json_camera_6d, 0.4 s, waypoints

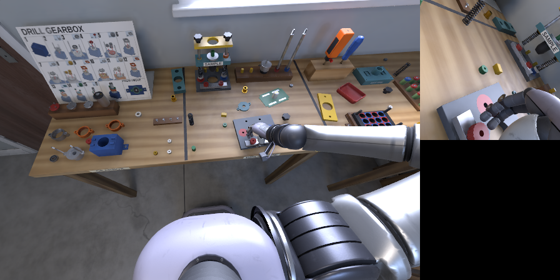R 171 1 638, 0 45 89, -48 -78 40, 33, tips 13 16 105, 20 62 105, 5 62 105, -9 34 55. Base. Head -6 63. Camera 611, 0 -45 -89
{"arm": {"position": [0.171, 0.001, 0.638], "rotation": [-0.877, 0.430, -0.215, -0.480, -0.781, 0.399], "gripper": 0.033, "thumb": [0.013, 0.016, 0.105], "index": [0.020, 0.062, 0.105], "middle": [0.005, 0.062, 0.105], "ring": [-0.009, 0.034, 0.055]}, "base": [0.000, 0.000, 0.000], "head": [-0.100, 1.098]}

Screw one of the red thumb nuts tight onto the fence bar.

{"arm": {"position": [0.171, 0.001, 0.638], "rotation": [-0.877, 0.430, -0.214, -0.480, -0.782, 0.397], "gripper": 0.018, "thumb": [0.012, 0.023, 0.105], "index": [0.020, 0.052, 0.105], "middle": [0.005, 0.052, 0.105], "ring": [-0.009, 0.034, 0.055]}, "base": [0.000, 0.000, 0.000], "head": [-0.099, 1.096]}
